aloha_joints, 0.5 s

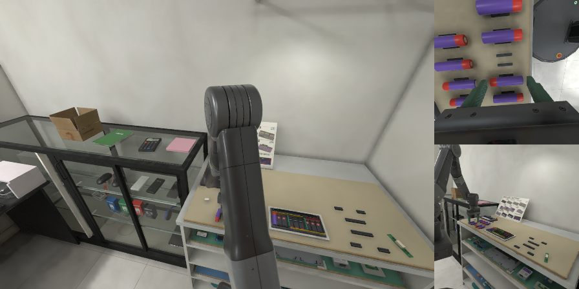R joints -37 38 107 0 36 117, 411 187 889, -1 0 -100, -99 -17 1, 77. Torso joints 486. Base. Camera -85 36 1552, 80 33 -50, 38 -93 0
[-0.652, 0.663, 1.863, 0.002, 0.620, 2.049, 0.70, 0.486, 0.000, 0.000, 0.000]

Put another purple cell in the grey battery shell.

[-0.645, 0.629, 1.859, 0.002, 0.658, 2.042, 0.48, 0.486, 0.000, 0.000, 0.000]
